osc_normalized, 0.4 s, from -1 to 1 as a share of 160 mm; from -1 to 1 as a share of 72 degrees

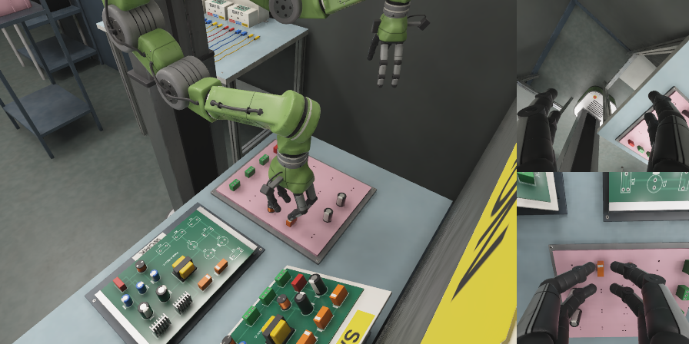R 528 -176 63, 0 -1 -100, -100 -6 0, 20, tips 19 -18 146, 18 19 146, -18 18 146, -18 -18 146. L 473 294 191, 0 0 -100, 64 -77 0, 126, tips 18 74 147, 18 -74 147, -18 -74 147, -18 74 147. Base. Camera 829 -576 682, -49 50 -71, 73 68 -3

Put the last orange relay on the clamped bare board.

[0.015, 0.129, -0.061, 0.000, 0.000, 0.000, 0.67, 0.000, 0.000, 0.000, 0.000, 0.000, 0.000, 0.000, 0.000, 0.000, 0.000, 0.000, 0.000, 0.000, 0.002, -0.001, 0.000, 0.000, 0.000, -1.00, 0.000, 0.000, 0.000, 0.000, 0.000, 0.000, 0.000, 0.000, 0.000, 0.000, 0.000, 0.000, 0.000, 0.000, 0.000]
